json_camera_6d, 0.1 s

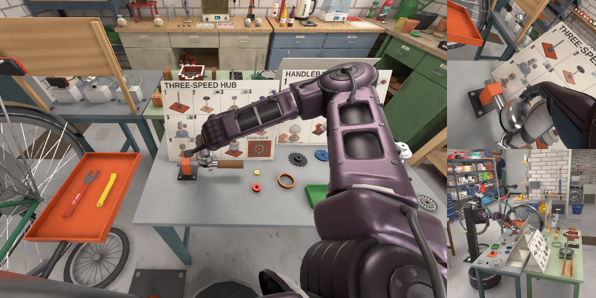R -63 22 594, 0 69 73, -41 -66 63, 66, tips 13 0 104, 20 79 105, 5 79 106, -8 34 55, -18 33 50. Base. Head -27 47. Camera 553, 0 -68 -73
{"arm": {"position": [-0.063, 0.022, 0.594], "rotation": [-0.912, 0.299, -0.280, -0.410, -0.661, 0.629], "gripper": 0.066, "thumb": [0.013, 0.000, 0.104], "index": [0.020, 0.079, 0.105], "middle": [0.005, 0.079, 0.106], "ring": [-0.008, 0.034, 0.055], "little": [-0.018, 0.033, 0.050]}, "base": [0.000, 0.000, 0.000], "head": [-0.470, 0.821]}

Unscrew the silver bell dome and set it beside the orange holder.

{"arm": {"position": [-0.064, 0.023, 0.595], "rotation": [-0.995, -0.069, 0.068, 0.097, -0.724, 0.683], "gripper": 0.067, "thumb": [0.013, 0.000, 0.104], "index": [0.020, 0.079, 0.105], "middle": [0.005, 0.079, 0.106], "ring": [-0.008, 0.034, 0.055], "little": [-0.018, 0.033, 0.050]}, "base": [0.000, 0.000, 0.000], "head": [-0.469, 0.821]}
